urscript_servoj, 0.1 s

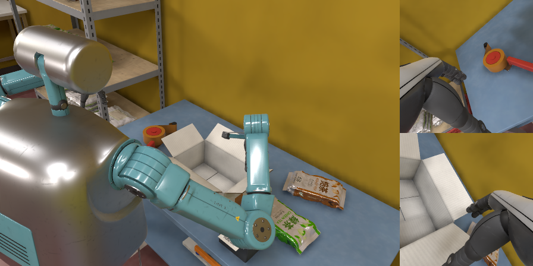R joints 30 48 -2 118 52 -93 14, 480 -345 1020, 0 0 -100, 98 18 0, 96, tips 15 -12 123, 21 106 124, 4 106 125. L joints 51 76 -41 118 65 -66 30, 479 355 1017, 0 0 -100, -99 17 0, 96, tips 15 12 123, 21 -106 124, 4 -106 125. Torso joints 325. Base. Camera -377 -591 1707, 74 38 -56, 47 -88 2
servoj([0.5242, 0.8349, -0.0277, 2.0581, 0.9013, -1.6197, 0.2382]) # right
rq_move(0) # right
set_thumb([0.015, -0.012, 0.123]) # right
set_index([0.021, 0.106, 0.124]) # right
set_middle([0.004, 0.106, 0.125]) # right
servoj([0.8908, 1.3245, -0.7148, 2.0588, 1.1430, -1.1466, 0.5221]) # left
rq_move(0) # left
set_thumb([0.015, 0.012, 0.123]) # left
set_index([0.021, -0.106, 0.124]) # left
set_middle([0.004, -0.106, 0.125]) # left
set_torso([0.325])
set_base([0.000, 0.000, 0.0000])

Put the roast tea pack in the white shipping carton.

servoj([0.5239, 0.8341, -0.0281, 2.0536, 0.9009, -1.6165, 0.2353]) # right
servoj([0.8921, 1.3200, -0.7159, 2.0565, 1.1402, -1.1492, 0.5218]) # left
set_base([-0.001, -0.041, 0.0758])
